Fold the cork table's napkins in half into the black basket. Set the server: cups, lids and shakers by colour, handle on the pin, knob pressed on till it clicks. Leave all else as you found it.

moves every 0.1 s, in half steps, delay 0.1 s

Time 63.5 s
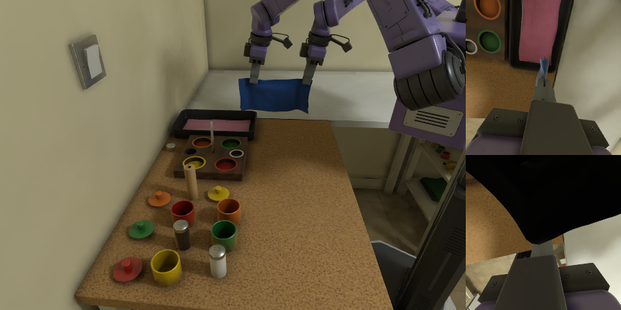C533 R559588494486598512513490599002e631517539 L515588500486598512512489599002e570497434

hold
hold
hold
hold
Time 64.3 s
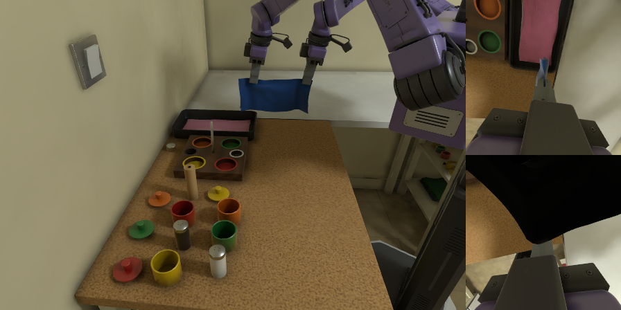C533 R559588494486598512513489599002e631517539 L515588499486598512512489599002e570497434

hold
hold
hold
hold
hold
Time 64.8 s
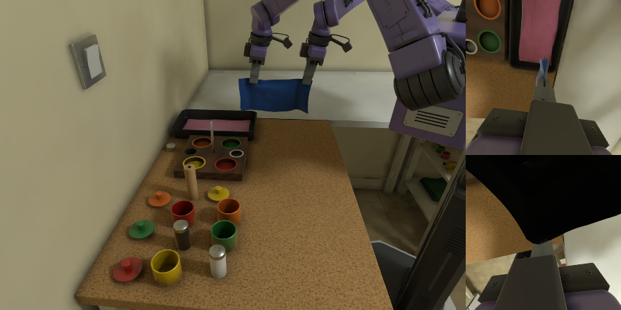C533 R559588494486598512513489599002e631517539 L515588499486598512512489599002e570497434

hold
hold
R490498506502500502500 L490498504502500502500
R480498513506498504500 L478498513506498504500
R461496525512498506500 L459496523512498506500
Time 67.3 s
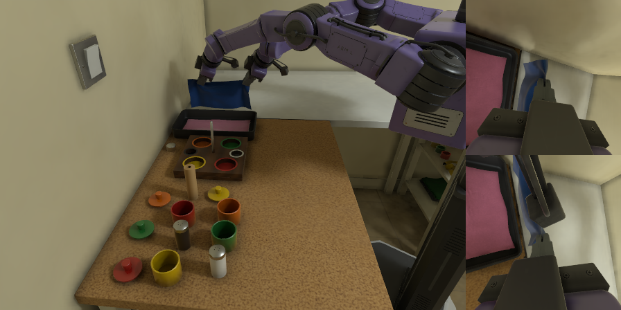C533 R509599523462576553510446584002e607537520 L465599528462576553510446584002e544535441

R499524464490500500500 L495522466490500500500
R497516454486500500500 L495516456488500500500
R497514450486500500500 L495512452486500500500
R497514450484500500500 L495512450486500500500
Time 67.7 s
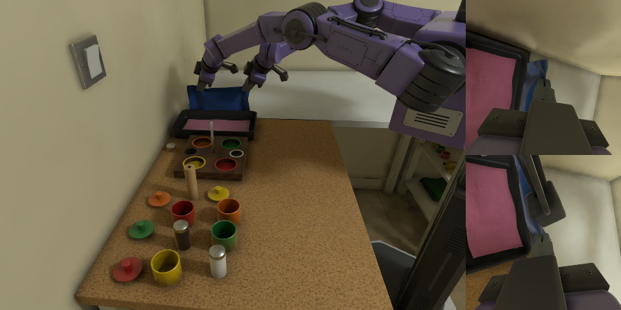C533 R509602518462578549510451586002e606538519 L465603523462578549510451586002e543534440

R497516452484500500500 L493514452484500500500
R497520456484502500500 L495520456484500500500
R497526460486502500500 L495526462486500500500
R497532464486500500500 L495532466486500500500
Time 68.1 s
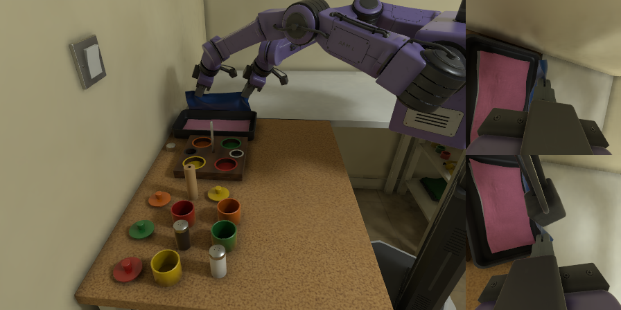C533 R508605511462582542510458590002e605540516 L464605515462582543510458590002e543531439

R497536466486500498500e494528494 L495536468486500500500
R499538470486500498500 L495536470486500500500
R499538470486500498500 L495536470486500500500
R499534470488500500500 L497534470486500500500
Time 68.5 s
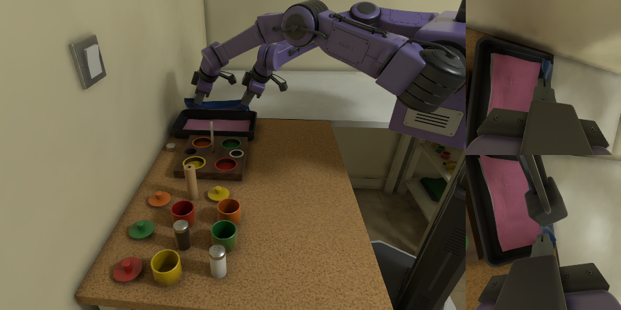C533 R507612505463586535510466593002e604544515 L463612509463586536510466593002e542532439

R497532468488500500500 L497530468488500500500
R497528466488502500500 L497528468488500500500
R497526466488502500500 L495526466490500500500
R499526466490502500500 L495524466490502500500
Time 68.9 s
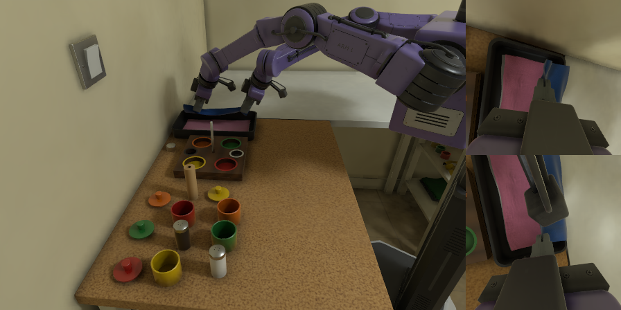C533 R507616500463588531510471595002e603547513 L463616505463588530510471595002e542533439

R499524466490500498500 L495524466490502500500
R499524464490500498500 L497524468490500500500
R497524464490500498500 L497524466490500500500
R497526464490500500500 L495524468490500500500
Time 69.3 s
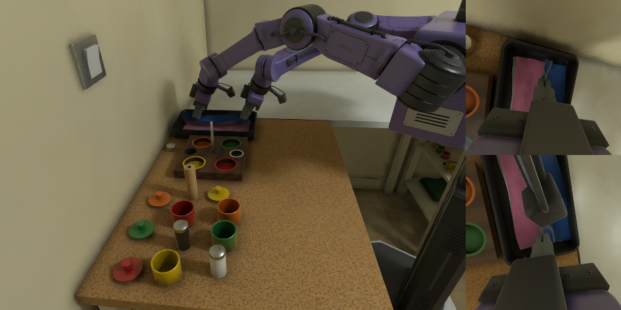C533 R506620495464589526511476597002e602550510 L462620499463589526511476597002e542534439

R497524466490500500500 L495524468490500500500
R499524468490500500500 L495524468490500498500
R499522470490500498500 L497522470492500498500
R499518474 L497518476494500500500
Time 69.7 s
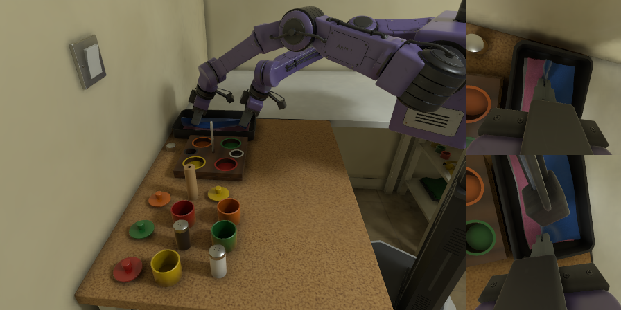C533 R505625489464591521511482598002e601553507 L462625493464591520511482598002e541535438

R499514480494500498500 L497512482496500500500
R500508488
hold
hold
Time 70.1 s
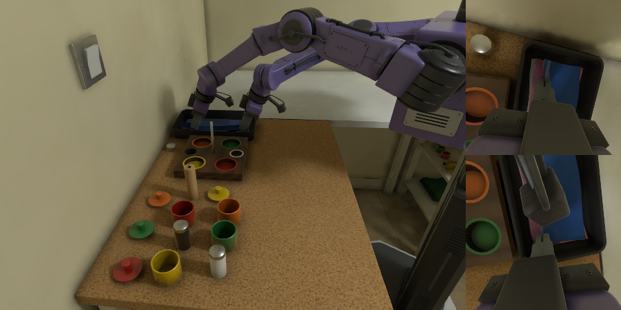C533 R505627486464592519511484598002e601555505 L461627491465592519511484598002e540535438

hold
R502498498500500500515 L500498500498500502515
L500498498
R500496498 L500498498
R500496498 L500496498500500500500
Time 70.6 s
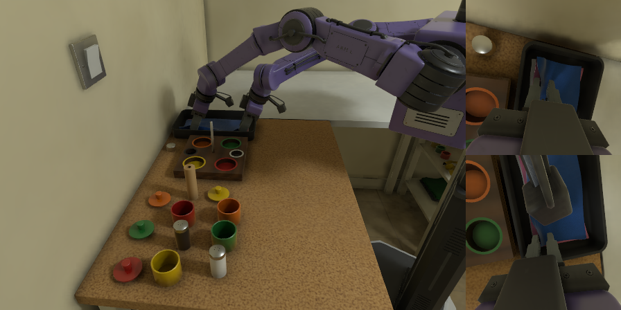C533 R505626486464592519511484598017e601555505 L461626491464591518511485598017e541535438

R500494498 L502494498
R502492496e502502506 L502492496
R506482494 L506484494
R510474492498500500503 L510474492498500498503
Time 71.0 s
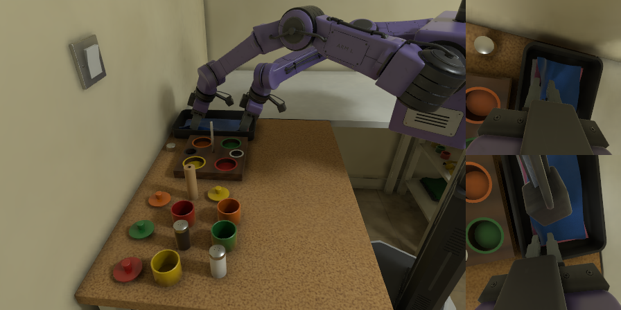C533 R506625486465592519511484598017e601555505 L462625490464592518511485598017e541534438

R514458490 L514458490
R518448489496500498505 L520448487496500498504
R526440491494500498500 L524438485494498496500
R534438495490498496509 L532434485492496494506
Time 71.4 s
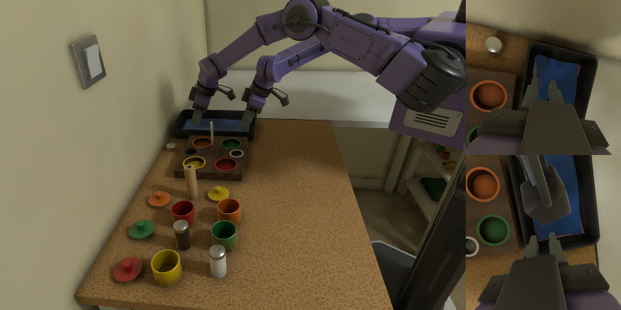C533 R508617484465592517510486598025e602549509 L464617488465592517510486598024e543526437

R548438507488494496500e528452569 L539430481488492490500
R560438514486492494510e536456581 L547428479486490486506
R569438520486490494500e547460589 L553426476483488482500
R573440524486488494510 L559428472485486482507
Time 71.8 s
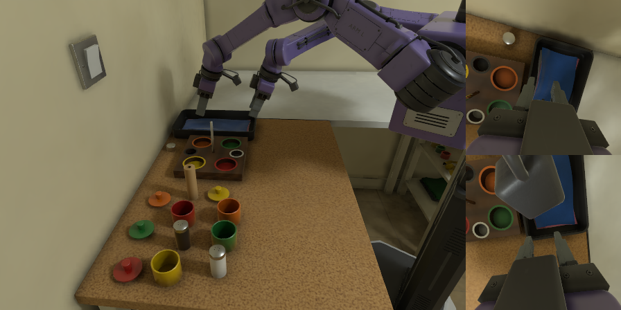C533 R517607486466594509507493600044e607541522 L471606485471595508505493600036e549516436

R571448524488486494500 L561434464487482482500
R565456524490484494510 L563444452489482482507
R555468522494480496500 L562456434494480484500
R547478521496478498510 L564468420498480484506
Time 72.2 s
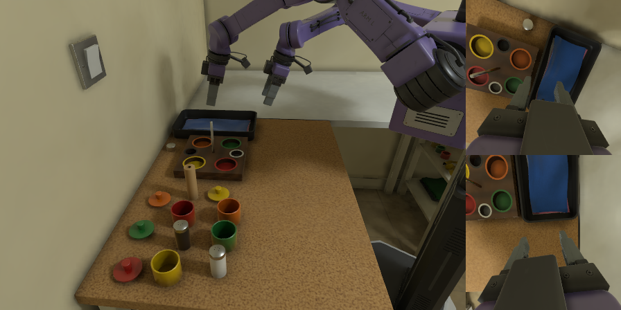C533 R528599490468595500498499600064e616535534 L482595478479598500495499600050e555507433

R541488521498476498500e535504543 L563476410500478486500
R539490519498474498509e535508541 L565478406500476486507
R537490521500474498500e533510537 L565480404500476486500
R537490521500474500509e533508535 L567482404502476486506
